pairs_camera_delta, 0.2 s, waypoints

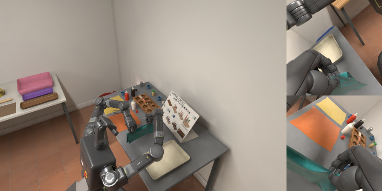R 50 240 1576, 2 81 59, -48 -51 71, 0, tips 15 43 122, 21 58 125, 4 57 125, -12 53 122, -28 54 109. L -109 296 1506, 4 83 56, -49 -47 73, 0, tips 16 -45 122, 21 -58 125, 4 -58 124, -12 -54 122, -27 -56 109. Base. Camera 1281, -2 -81 -58

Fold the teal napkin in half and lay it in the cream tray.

R: position x=+17 y=+4 z=-8 thumb thumb_x=+2 thumb_y=+9 thumb_z=-3 index index_x=-1 index_y=-8 index_z=-3 middle middle_x=+0 middle_y=-3 middle_z=-1 ring ring_x=+0 ring_y=+1 ring_z=+0 little little_x=+0 little_y=+0 little_z=+0 | L: position x=+16 y=+4 z=-7 thumb thumb_x=+1 thumb_y=-9 thumb_z=-4 index index_x=-1 index_y=+9 index_z=-3 middle middle_x=+0 middle_y=+3 middle_z=-1 ring ring_x=+0 ring_y=+0 ring_z=+0 little little_x=+0 little_y=+0 little_z=+0 | base forward=+0 left=+0 turn_left=+0.0
